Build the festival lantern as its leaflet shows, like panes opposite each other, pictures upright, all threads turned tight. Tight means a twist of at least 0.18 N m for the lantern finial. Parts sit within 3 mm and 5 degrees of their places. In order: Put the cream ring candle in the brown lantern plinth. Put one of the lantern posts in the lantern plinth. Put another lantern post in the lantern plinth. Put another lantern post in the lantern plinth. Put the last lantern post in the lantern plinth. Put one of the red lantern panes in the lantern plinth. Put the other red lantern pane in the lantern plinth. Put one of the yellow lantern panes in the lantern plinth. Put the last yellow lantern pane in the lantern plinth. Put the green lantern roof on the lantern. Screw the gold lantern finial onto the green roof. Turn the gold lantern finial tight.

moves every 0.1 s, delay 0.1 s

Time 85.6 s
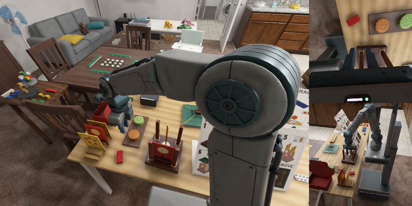C543 R459623341500600500524500597024e522529291

R442507519
R443507519
R446507519
R450507518500499501500
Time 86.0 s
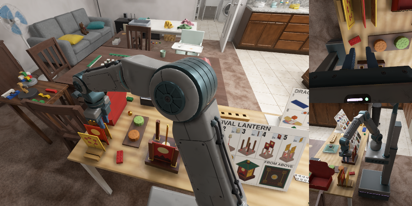C543 R436626349501600500524500597024e505541303

R459505515
R471503512
R485501507
hold
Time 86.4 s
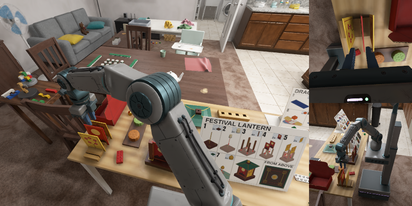C543 R423628354500600499523500597024e495551309

hold
hold
R497512503
R494524506
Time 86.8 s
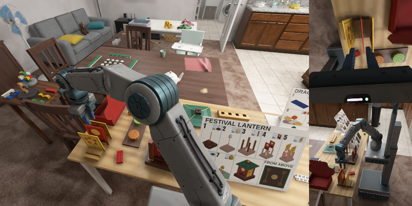C543 R422629354500600500523500597024e495551309

R493532507501499500500
R495531506
R498526502
R500520501
